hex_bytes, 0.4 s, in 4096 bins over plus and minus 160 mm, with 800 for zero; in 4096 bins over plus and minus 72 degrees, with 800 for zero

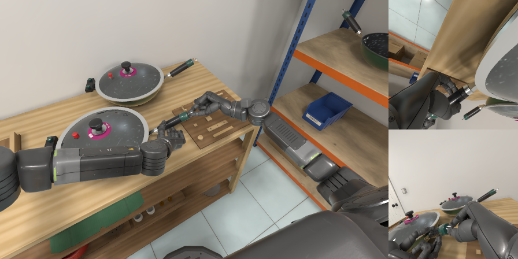R -7 478 482, -87 46 -19, -37 -35 86, 0, tips 15 40 125, 17 51 125, 6 43 74, -10 40 66, -21 39 59. L -98 525 453, -13 2 99, -46 -89 -4, 24, tips 15 -27 124, 24 -66 126, 7 -65 125, -10 -43 55, -22 -42 51. Base. Head -22 50. Camera 632, 0 77 64, 100 0 0

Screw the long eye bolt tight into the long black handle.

7F77F980B807800A49FFF8068667ED80B7B97E280A8017C78017FF7C781180D7C48007FD805800800800E79800800800800800800800800800800800800800800800800800800800800
